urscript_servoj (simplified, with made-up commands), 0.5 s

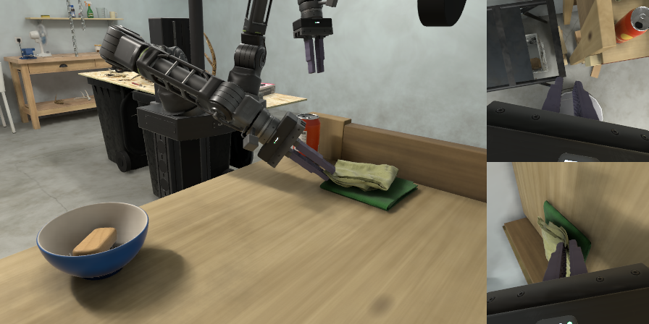R joints 57 56 57 85 -29 19 42, 733 -273 42, 71 45 -55, -46 -29 -84, 9. L joints -70 14 -45 104 -10 60 6, 481 45 213, 24 -9 -97, -38 -93 0, 20. Torso joints 595. Camera 1108 -916 339, -65 67 -36, 72 70 0
right: servoj([1.0020, 0.9840, 1.0007, 1.4881, -0.5125, 0.3401, 0.7263])
right: rq_move(235)
left: servoj([-1.2239, 0.2422, -0.7936, 1.8066, -0.1819, 1.0531, 0.1068])
left: rq_move(210)
set_torso([0.595])

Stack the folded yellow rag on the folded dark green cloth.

right: rq_move(207)
